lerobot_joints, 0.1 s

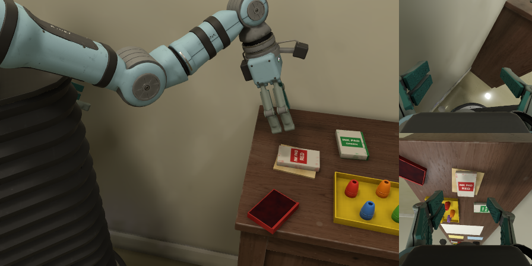R joints 49 2 65 -18 -99 -142, 566 -300 921, 25 -33 -91, 71 71 -6, 79. L joints -46 -3 125 29 -27 -23, 267 154 808, 82 -21 -54, -11 -97 21, 120. Torso joints 360. Camera 67 -778 1388, 41 67 -61, 85 -52 0
{"right_j1.pos": 49.2, "right_j2.pos": 1.7, "right_j3.pos": 65.1, "right_j4.pos": -17.8, "right_j5.pos": -98.5, "right_j6.pos": -142.0, "right_grip.pos": 66, "left_j1.pos": -45.8, "left_j2.pos": -3.3, "left_j3.pos": 125.2, "left_j4.pos": 29.2, "left_j5.pos": -26.7, "left_j6.pos": -23.4, "left_grip.pos": 100, "t1.pos": 360.3}

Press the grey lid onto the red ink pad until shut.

{"right_j1.pos": 49.5, "right_j2.pos": 3.2, "right_j3.pos": 56.0, "right_j4.pos": -16.4, "right_j5.pos": -89.6, "right_j6.pos": -140.1, "right_grip.pos": 61, "left_j1.pos": -45.8, "left_j2.pos": -3.3, "left_j3.pos": 125.2, "left_j4.pos": 29.2, "left_j5.pos": -26.7, "left_j6.pos": -23.4, "left_grip.pos": 100, "t1.pos": 360.3}
